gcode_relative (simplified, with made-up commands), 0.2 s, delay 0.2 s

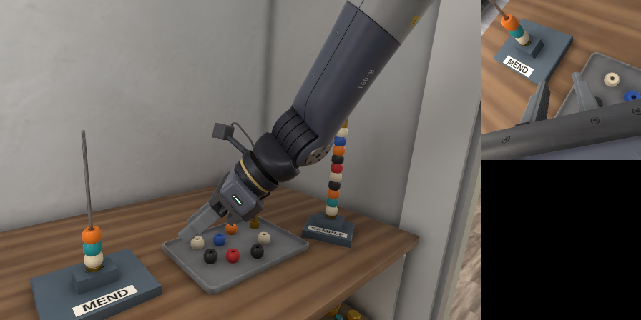R 511 75 90, 46 54 -70, 76 -65 0, 35. Base. Camera 104 268 314, 80 -55 -24, -56 -83 4

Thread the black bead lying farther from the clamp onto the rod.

G91 G1 X-3.6 Y-43.9 Z-8.4 A0.4 B0.0 C-2.1 S34.9
